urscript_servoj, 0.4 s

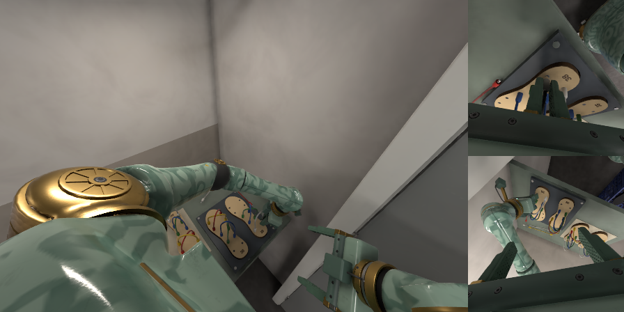R joints 75 32 -90 134 71 -68 7, 310 37 305, 18 63 -76, -83 -32 -46, 100. L joints 57 23 -88 67 93 -106 -157, 431 226 46, -19 31 -93, -87 -50 1, 11. Torso joints 462. Base. Head 46 39. Camera 91 62 707, 54 56 -63, 72 -70 0
servoj([1.3113, 0.5539, -1.5735, 2.3360, 1.2368, -1.1885, 0.1196]) # right
rq_move(23) # right
servoj([0.9935, 0.4073, -1.5347, 1.1674, 1.6291, -1.8526, -2.7453]) # left
rq_move(229) # left
set_torso([0.462])
set_base([0.000, 0.000, 0.0000])
set_head([0.7988, 0.6816])

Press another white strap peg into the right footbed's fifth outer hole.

servoj([1.3118, 0.5533, -1.5733, 2.3320, 1.2391, -1.1861, 0.1155]) # right
servoj([0.9831, 0.3988, -1.5304, 1.1413, 1.6118, -1.8266, -2.7726]) # left
rq_move(255) # left
